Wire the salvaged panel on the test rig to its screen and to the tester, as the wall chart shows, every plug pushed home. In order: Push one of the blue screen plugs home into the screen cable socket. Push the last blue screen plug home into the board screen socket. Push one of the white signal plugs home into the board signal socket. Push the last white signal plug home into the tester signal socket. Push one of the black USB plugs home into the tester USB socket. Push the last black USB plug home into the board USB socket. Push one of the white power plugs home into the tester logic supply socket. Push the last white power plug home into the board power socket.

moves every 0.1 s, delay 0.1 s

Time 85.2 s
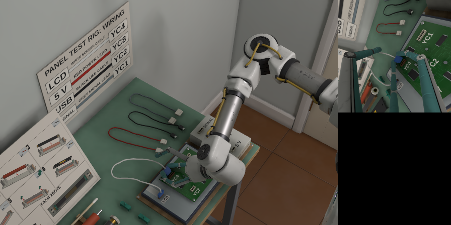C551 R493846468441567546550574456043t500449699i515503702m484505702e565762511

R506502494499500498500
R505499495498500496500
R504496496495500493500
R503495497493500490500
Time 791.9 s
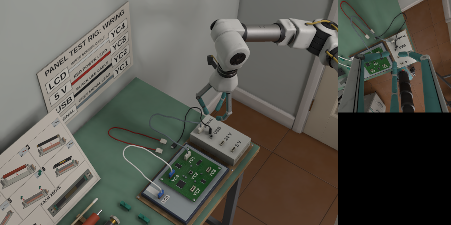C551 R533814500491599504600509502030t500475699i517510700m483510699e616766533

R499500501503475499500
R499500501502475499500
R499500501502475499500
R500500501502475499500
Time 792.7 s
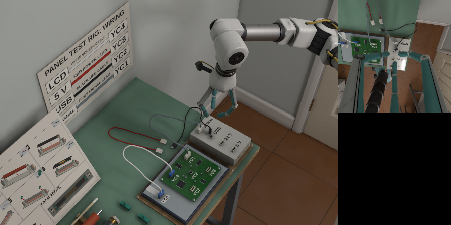C551 R532815502491599505584505554030t500475699i517510700m483510699e617765533

R499501501502475499500
R500500501502475499500
R500500501503475499500
R499500501503475499500
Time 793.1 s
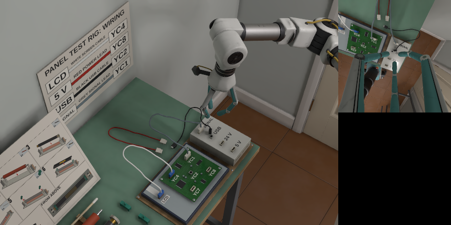C551 R532815503491599505566503575030t500475699i517510700m483510699e617765533

R499500501503475499500
R499500501502475499500
R499501501502475499500
R499502501501475499500
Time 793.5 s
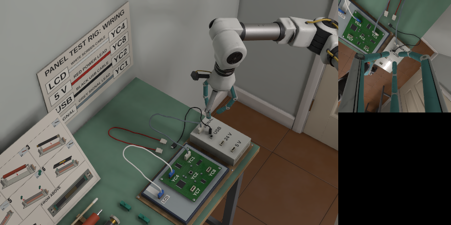C551 R531816503491599505543500590030t500475699i517510700m483510699e617765533

R499503502499475499500
R499505503498475500500
R499506503496475500500
R499506503496475500500
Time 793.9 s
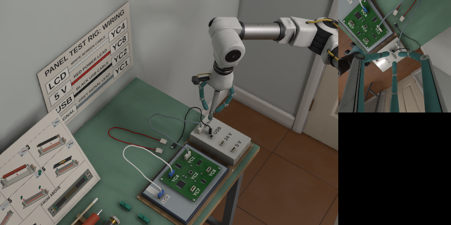C551 R531818504491600501518501598030t500475699i517510700m483510699e619765534

R498506503496475500500
R498506503496475499500
R498507503496475499500e505501501
R499507503496475500500
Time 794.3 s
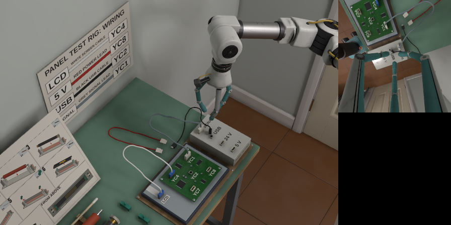C551 R530820505492599493490506599030t500475699i517510700m483510699e619767533

R498507503496475500500
R498506503496475500500
R498507503496475499500
R498507503496475499500
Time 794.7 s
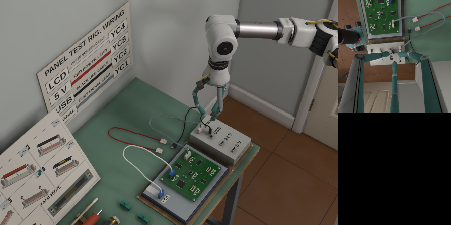C551 R530822506495599487464510593030t500475699i517510700m483510699e619767533

R498507503496476499500
R498506502495476500500
R498506503496476500500
R498506503496475500500
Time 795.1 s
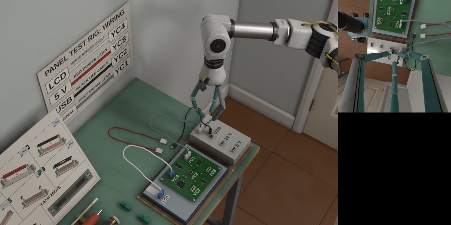C551 R529825507500598481441515579030t500475699i517510700m483510699e616768533

R498507502496475500500
R498508501496475499500
R498510501496476500500
R499515499497482500500
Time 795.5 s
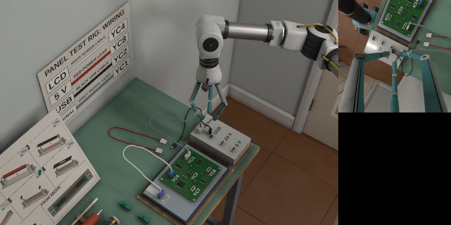C551 R529827508506597478422518560030t500475699i517510700m483510699e613770531

R501520496
R502521494500495500500
R502519494
R501512495
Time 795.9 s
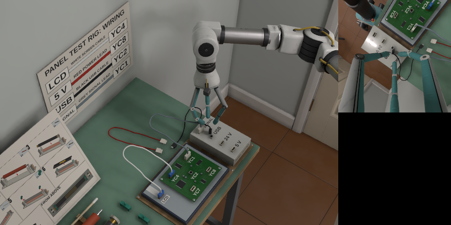C551 R529834507508597477417519552030t500475699i517510700m483510699e612772531

hold
hold
hold
hold
hold
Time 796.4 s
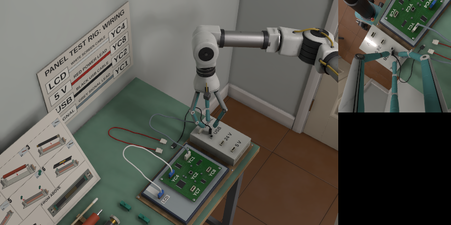C551 R529836507508597477417519552030t500475699i517510700m483510699e612773531

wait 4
R501501499499499501500
R502503498498498501500
R502507498497497502500
R502509497496497503500
R502511496497496503500
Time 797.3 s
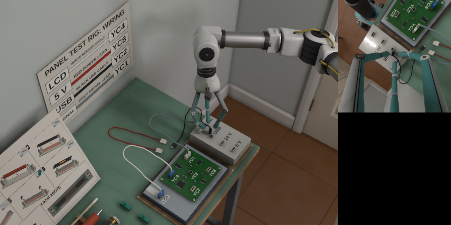C551 R530838506507596474415519549030t500475699i517510700m483510699e613774531

R502511496497496503500
R502510495498495502500
R501508496499495502500
R501507496500495502500
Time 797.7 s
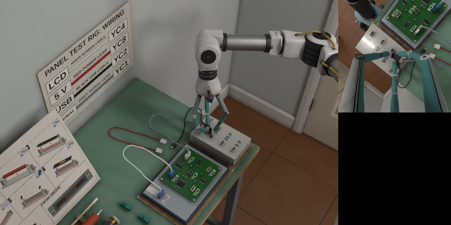C551 R530841505505596472412518544030t500475699i517510700m483510699e615776531

R501505496
R501503497500498501500
hold
hold
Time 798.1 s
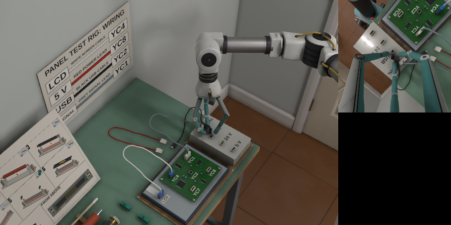C551 R530843505505596472411517542030t500475699i517510700m483510699e615777531

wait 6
Rt500509500i492496500m508496500
Rt500511500i488494500m512493500
hold
hold
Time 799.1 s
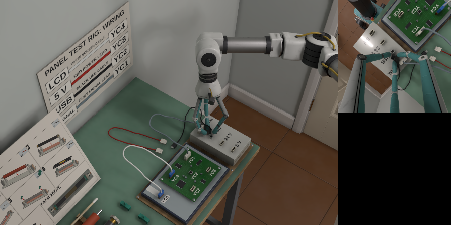C551 R530843505505596472411517542011t500485699i509505700m491505700e615777531

Rt500503500i498498499m504497499
Rt500505500i497497499m505496499
Rt500506500i496496498m507495498
Rt500508499i495496498m508494498
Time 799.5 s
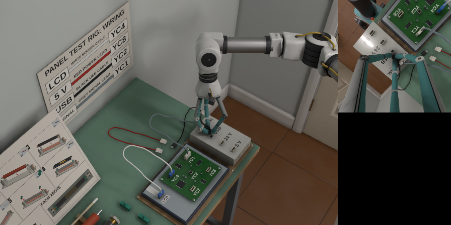C551 R530843505505596472411517542007t500486700i507504700m493504700e615777531

Rt500508498i494495498m508493497
Rt500509496i493495497m508492496
hold
hold
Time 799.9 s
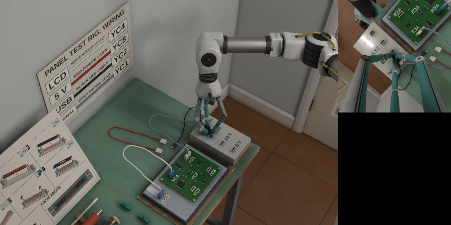C551 R530843505505596472411517542006t500487700i507504700m495504700e615777531

hold
hold
Rt500484499i507504500m490506500
Rt500487499i511506500m486508500
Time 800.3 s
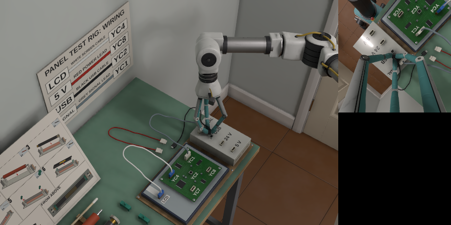C551 R530843505505596472411517542008t500485699i507504700m494504700e615777531

Rt500487498i514508500m486509499
Rt500493500i504502500m495503500
Rt500498501i496498500m503498500
Rt500501502m505496501
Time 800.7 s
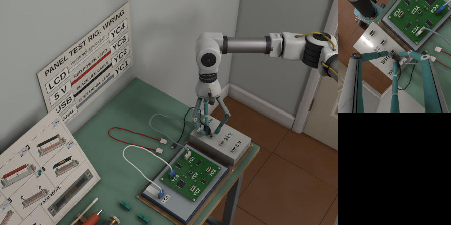C551 R530843505505596472411517542033t500470699i516509700m483511700e615777531

Rt500503501m504497500
Ri498499500
Rt500501500
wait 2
R499499498500498500500
R498499498500497501500
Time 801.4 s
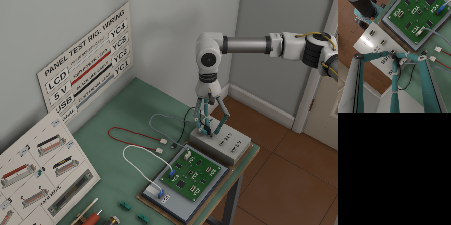C551 R530843505505596472411517542025t500473700i512507700m486508700e615777531

R497499498500495502500
R496499499500495502500
hold
hold
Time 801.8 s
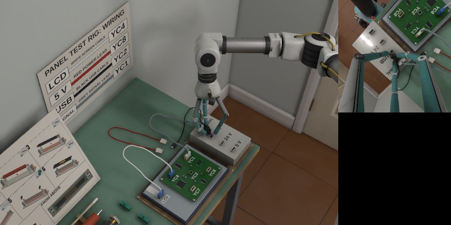C551 R529843505505596472409515537025t500473700i512507700m486508700e614777530

hold
hold
Ri498499500
Ri494496500m508495500
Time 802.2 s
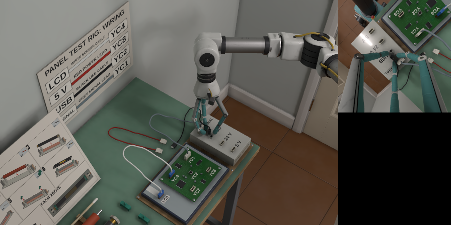C551 R529843505505596472408515536025t500473700i511507700m486508700e614777530

hold
hold
hold
hold
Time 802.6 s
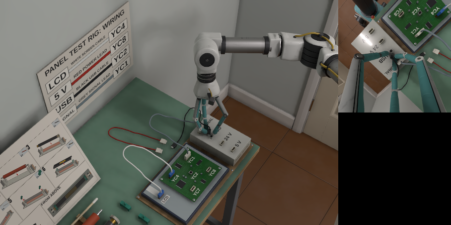C551 R529843505505596472408515536014t500473700i506503700m494504700e614777530

hold
hold
hold
hold
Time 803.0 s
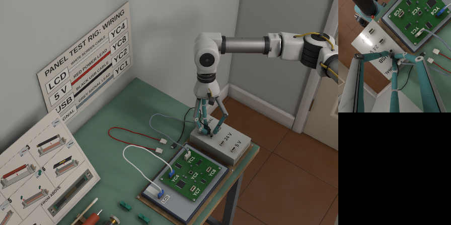C551 R529843505505596472408515536014t500473700i506503700m494504700e614777530

R502498498
R503498497
hold
hold
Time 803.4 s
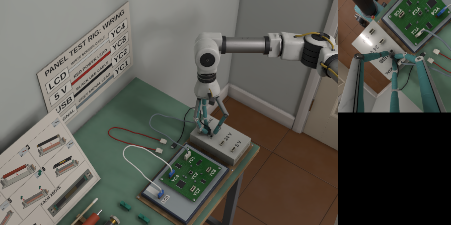C551 R529843504505596472408515537014t500473700i506503700m494504700e615777530

hold
Rm501499499
Rm502499499
Rm503498499
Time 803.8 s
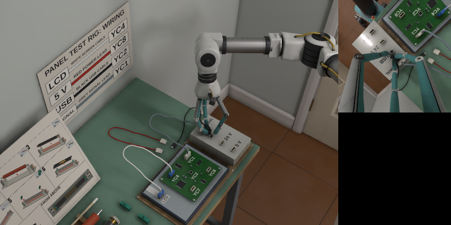C551 R529843504505596472408515537014t500473700i506503700m494503699e615777530

Rm502499499
Rm501500500
Rm500501500
Rm499500500
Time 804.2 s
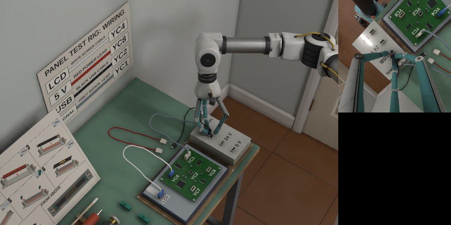C551 R529843504505596472408515536014t500473700i506503700m495503699e615777530

hold
hold
Rm501500500
hold
